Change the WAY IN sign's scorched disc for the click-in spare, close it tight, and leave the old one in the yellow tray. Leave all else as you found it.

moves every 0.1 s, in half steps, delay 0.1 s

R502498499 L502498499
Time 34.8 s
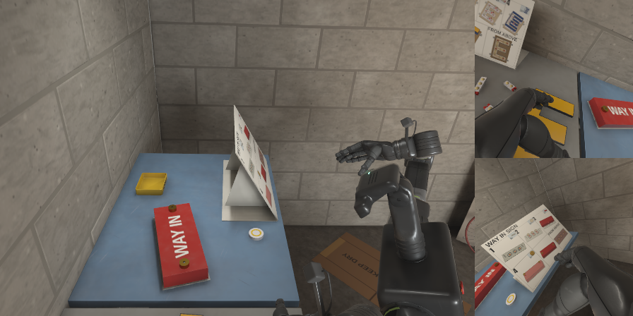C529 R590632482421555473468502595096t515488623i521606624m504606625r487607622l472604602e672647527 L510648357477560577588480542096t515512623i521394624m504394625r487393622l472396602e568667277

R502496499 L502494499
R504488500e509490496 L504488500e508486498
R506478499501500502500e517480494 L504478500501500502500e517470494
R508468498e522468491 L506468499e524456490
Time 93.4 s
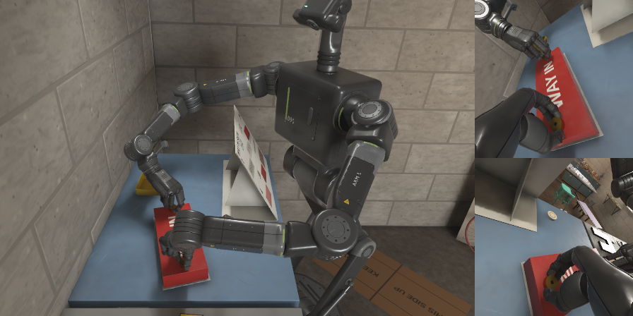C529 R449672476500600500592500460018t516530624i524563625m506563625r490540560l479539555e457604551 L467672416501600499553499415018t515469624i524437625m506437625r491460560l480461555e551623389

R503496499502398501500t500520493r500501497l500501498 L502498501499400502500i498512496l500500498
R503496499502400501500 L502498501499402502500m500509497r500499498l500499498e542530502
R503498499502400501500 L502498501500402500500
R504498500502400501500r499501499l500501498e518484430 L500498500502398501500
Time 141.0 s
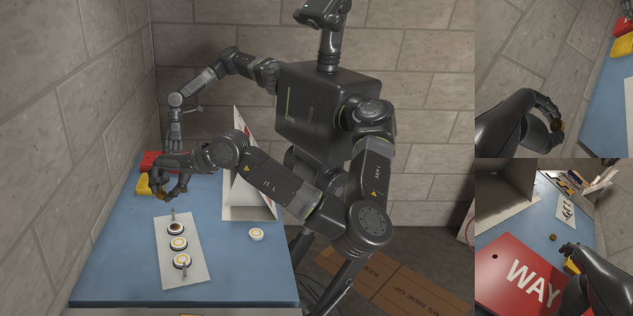C529 R443670562501600499509499400096t515469612i521624612m504624613r487625610l471620589e495585620 L456617417457590489578530445018t515471624i524438625m507437624r490457556l478458551e560611378

R520490388496460516500
R521492386496458516500e446516461
R519492385496458516500e440514451
R520492388498458517500e440514447
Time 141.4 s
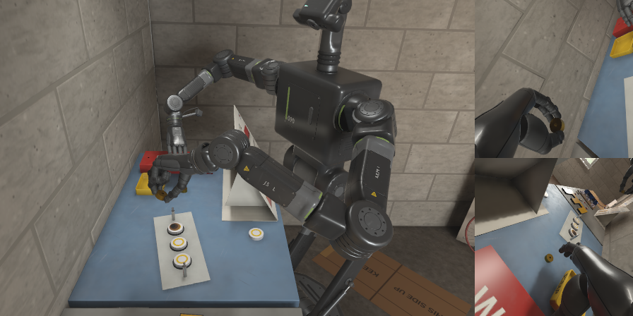C529 R446668541491600496535499406096t515469612i521624612m504624613r487625610l471620589e488588615 L456617417457590489578530445018t515471624i524439625m507437624r490457556l478458551e560611378

R522494389496458516500e440512442
R524494388496458516500e441516436
R522492389496460516500e440512426
R522492389498460517500e443514421
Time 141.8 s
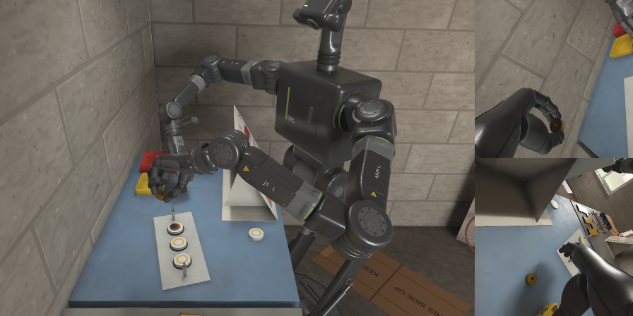C529 R449667519482598490560503420096t515469612i521624612m504624613r487625610l471620589e475591604 L456617417457590489578530445018t515471624i524439625m507437624r490457556l478458551e560611378

R519492390498460517500e445514413
R522492389496458516500e449514409
R522492389496458516500e453510402
R521492391496458516500e460508398
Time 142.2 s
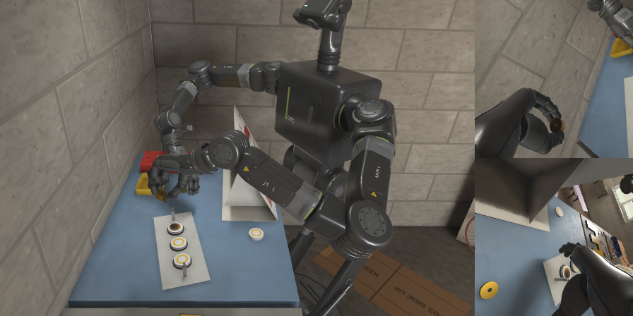C529 R452666497475595483579509439096t515469612i521624612m504624613r487625610l471620589e464594587 L456617416457590489578530445018t515471624i524439625m507437624r490457556l478458551e560611378

R519494394496460516500e467508398
R518492400497462514500e474504402
R515494417498470512500
R513494439499478511500
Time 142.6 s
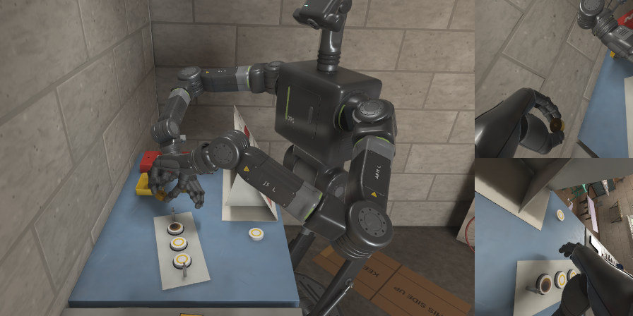C529 R455665475472592473591517463096t515469612i521624612m504624613r487625610l471620589e457595567 L456617416457590489578530445018t515471624i524439625m507437624r490457556l478458551e560611378

R507496465499488506500
R504496489499494502500
R502498501
hold
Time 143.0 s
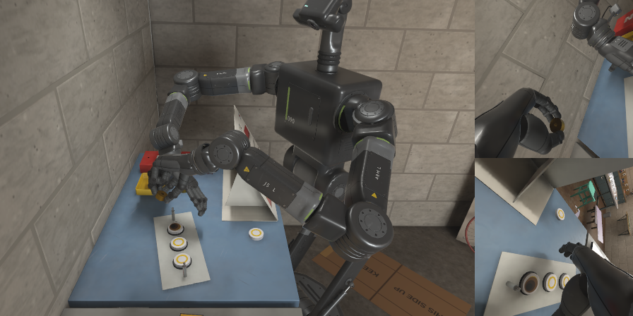C529 R456664466471591470594521473096t515469612i521624612m504624613r487625610l471620589e456595558 L456617416457590489578530445018t515471624i524439625m507437624r490457556l478458551e560611378

hold
hold
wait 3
Ri500499501
Rt500504503i501495504m500497502r500491504l500499501
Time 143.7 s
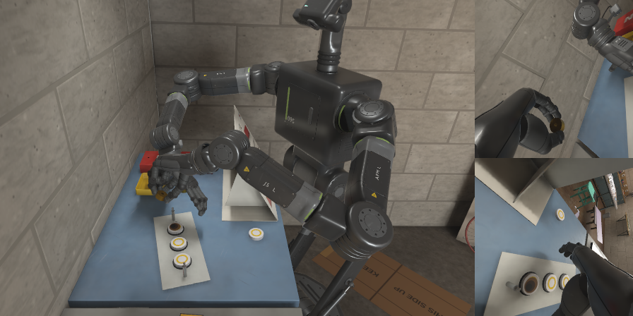C529 R456664466471591470594521473096t515469612i521624612m504624613r487625610l471620589e456596558 L456617416457590489578530445018t515471624i524439625m507437624r490457556l478458551e560611378

Rt501510507i502489509m501492507r500459506l501479514
Rt500515510i502486510m502486510r501424482l505443513
Rt502514508i501486508m502485509r502430459l508424485
Rt503509504r501461453l506444458
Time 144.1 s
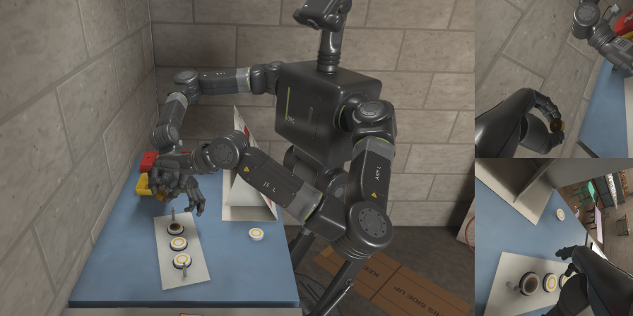C529 R456664467471591470594521473096t515481620i523612622m505614622r489562606l474579605e456596558 L456617416457590489578530445018t515471624i524439625m507437624r490457556l478458551e560611378

Rt500505502l503476460
Rl500497480
Rt498501500l501500494
R500502500501500498500t499507501i500495501m500493500r500500499
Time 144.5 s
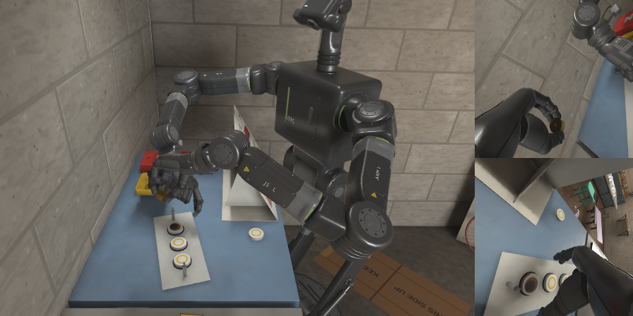C529 R456664467471591470594521473096t516488623i523606624m506606625r490540567l478539562e456596558 L456617416457590489578530445018t515471624i524439625m507437624r490457556l478458551e560611378

R497508496506500494500t499512501i500489501m500488500
R497514494510500490500t500514501i500488501m500487501l500500499
R495518493515500485500t500512500i501489500m500487500
R493522492518500484500t500511500i501489500m500488500
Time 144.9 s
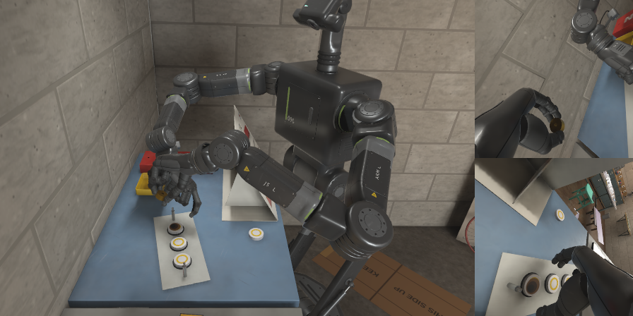C529 R456666466475593474595518474078t515501624i523594626m506594625r490540567l479539560e455597556 L456617416457590489578530445018t515471624i524439625m507437624r490457556l478458551e560611378

R493522492518500484500t500506500i500491500m500495500
R491522491518500484500t500504500i500496500m500496500
R491522491518500484500t500503500i500501500r500500499
R493524492518500484500t500511500i500498500m500495500r500500498l500500498
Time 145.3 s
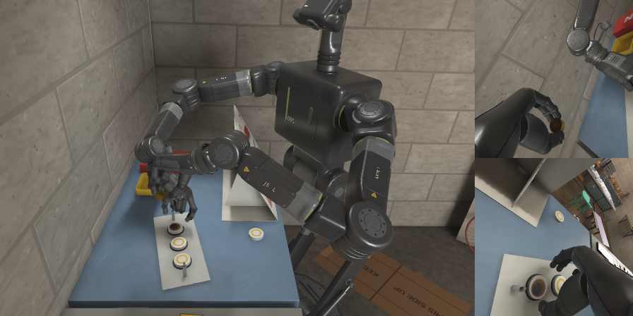C529 R454671464486598485596510475060t515509624i524584626m506585625r490540566l478539560e456600546 L456617416457590489578530445018t515471624i524439625m507437624r490457556l478458551e560611378

R493524492518500484500t500502500i500499500m500499500r500500499l501500500
R493526492517500486500t500498500r500500501
R494530494514500487500r500500501
R496534498509500491500
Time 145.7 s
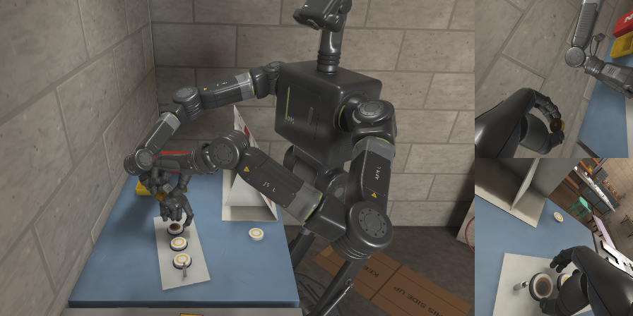C529 R453677463497600497597502476056t515512624i524583626m506583625r490540566l479539559e458604535 L456617416457590489578530445018t515471624i524439625m507437624r490457556l478458551e560611378

R500532500e512514470
R502524501502500501500t500499500
R501510503
hold
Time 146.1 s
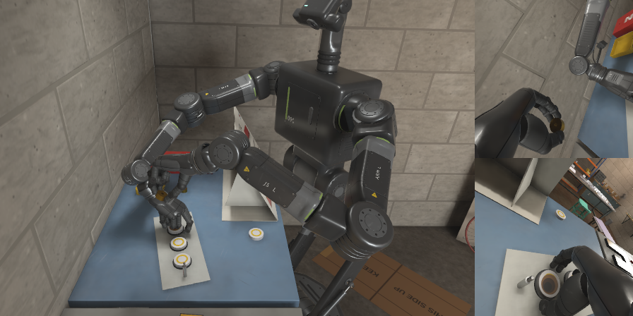C529 R453683462500600500597500476058t515511624i524583626m506583625r490540566l479539560e461607528 L456617416457590489578530445018t515471624i524439625m507437624r490457556l478458551e561610378

hold
hold
Rt500503500i500498500m500497500
R501498503t500508500i500492500m500492500
Rt500512500i500488500m500488500
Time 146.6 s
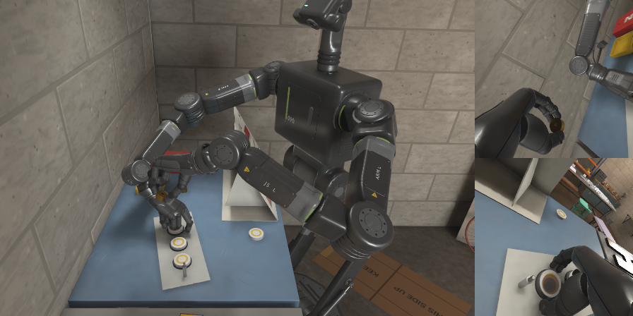C529 R453683463500600500597500476056t515512624i524583626m506582625r490540566l479539560e461607528 L456617416457590489578530445018t515471624i524439625m507437624r490457556l478458551e561610378

Rt500511500i500488500m500488500
Rt500503499i500498499m500499499
Rt501506499i499499499m500499499r500500498l500500499
R501502503501500503500t501512498i499495499m500495498r500500497l500500498
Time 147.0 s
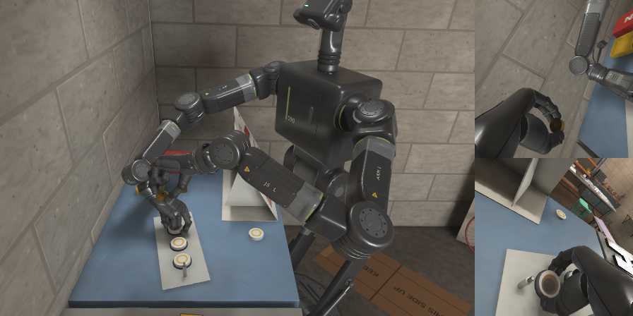C529 R453683463500600500597500476044t515516625i524576626m506575625r490540566l479539560e461607528 L457617416457590489578530445018t515471624i524439625m507437624r490457556l478458551e561610378

R504500502501500507500i499493499 Lt503480493i499509497m499508497
R504498502501500510500t501513498i499493499m500493499r500500497l500501498
R503498504503500511500t501513498i499493499m500493499r500501498l500501498
Rt501514497i499492499m500492498r500501498
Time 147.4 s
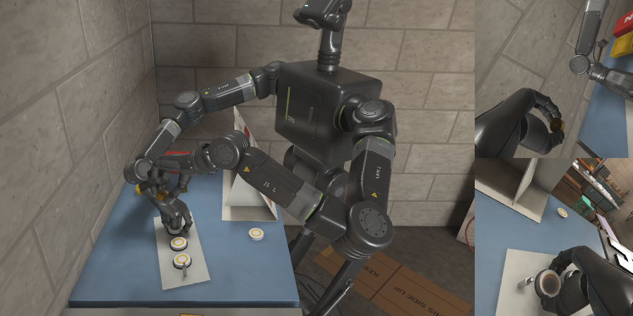C529 R453682463496600501597504476043t515518624i524575625m506575625r490540563l479539557e460606529 L456617416457590489578530445018t515471624i524438625m506437624r490457556l478458551e561610378

Rt501516497r500501498l500500498
hold
Rt502518497i499491499m500490498
R501502503
R500486504499502502500t502520496i499489498m500489497r500500499l501501499
R499462506
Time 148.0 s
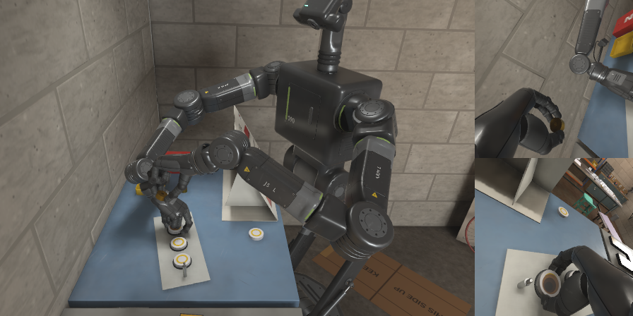C529 R453682463494600501597506476042t515519624i524575626m506575625r490541560l478540555e460606529 L456617416457590489578530445018t515471624i524438625m506437624r490457556l478458551e561610378

R497430514496508503500t502522495i499488498m500487496r500501498
R493410526493518505500e475446571
R486404542485532506500t502524494i498487497l500500499
R479404559480544507500
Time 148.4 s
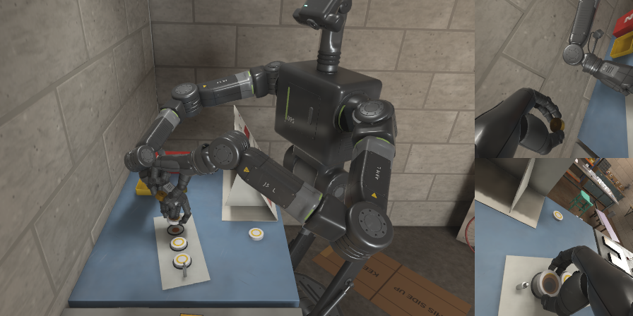C529 R452671465492600500595508470041t515519624i524575626m506574625r490542559l479541554e457599538 L456617416457590489578530445018t515471624i524438625m506437624r490457556l478458551e561611378

R474404573475556509500t502526493i498486497m500487496r500500499
R473406579474560511500t503527493l500501499e518452664
R473416583472564510500t503528493i498485497m500486496r500500499e535460658
R472432585472566510500t503529492e550472650
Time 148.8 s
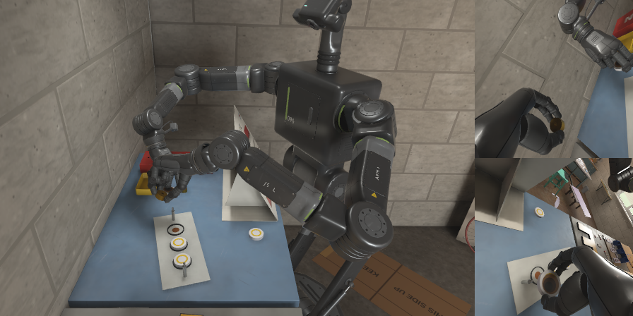C529 R447653477483598489578507438041t515519624i524575625m506574625r490542558l478541553e456589567 L456617416457590489577530445018t515471624i524438625m506437624r490457556l478458551e561611378

R468452588473570508500t503531491i498484496m500485495r500501499l500500499e562484641
R468480588477570505500e567494620
R468500588478572504500e572498607 Lt501481494
R466518588477572501500
